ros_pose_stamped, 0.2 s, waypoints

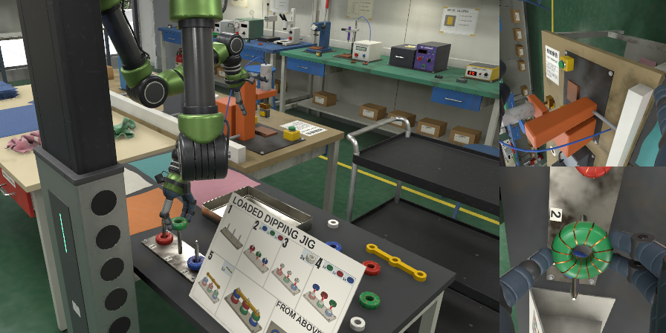R 134 -42 125, 0 0 -100, 97 24 0, 47, tips 0 -34 145, 12 30 146, -12 30 147. L 656 200 357, 74 0 -67, -67 -1 -74, 126, tips 0 75 145, 12 -74 147, -12 -74 147. Base. Camera -507 -1023 814, 63 67 -41, 73 -68 2
right_pose: {position: {x: 0.1336, y: -0.0422, z: 0.1247}, orientation: {x: 0.617, y: 0.787, z: -0.002, w: 0.001}}
right_gripper: {position: 0.0467}
right_thumb: {thumb_x: 0.0000, thumb_y: -0.0338, thumb_z: 0.1451}
right_index: {index_x: 0.0115, index_y: 0.0303, index_z: 0.1465}
right_middle: {middle_x: -0.0115, middle_y: 0.0297, middle_z: 0.1466}
left_pose: {position: {x: 0.6560, y: 0.2004, z: 0.3574}, orientation: {x: -0.648, y: 0.644, z: -0.289, w: 0.287}}
left_gripper: {position: 0.1261}
left_thumb: {thumb_x: 0.0000, thumb_y: 0.0752, thumb_z: 0.1454}
left_index: {index_x: 0.0115, index_y: -0.0741, index_z: 0.1465}
left_middle: {middle_x: -0.0115, middle_y: -0.0741, middle_z: 0.1465}
base: {forward: 0.0000, left: 0.0000, turn_left: 0.000}

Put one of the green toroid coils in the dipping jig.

right_pose: {position: {x: 0.1350, y: -0.0407, z: 0.1147}, orientation: {x: 0.615, y: 0.788, z: 0.001, w: 0.003}}
right_gripper: {position: 0.0318}
right_thumb: {thumb_x: 0.0000, thumb_y: -0.0200, thumb_z: 0.1423}
right_index: {index_x: 0.0115, index_y: 0.0186, index_z: 0.1437}
right_middle: {middle_x: -0.0115, middle_y: 0.0189, middle_z: 0.1437}
left_pose: {position: {x: 0.6561, y: 0.2002, z: 0.3574}, orientation: {x: -0.646, y: 0.646, z: -0.287, w: 0.288}}
base: {forward: -0.0001, left: 0.0002, turn_left: 0.000}
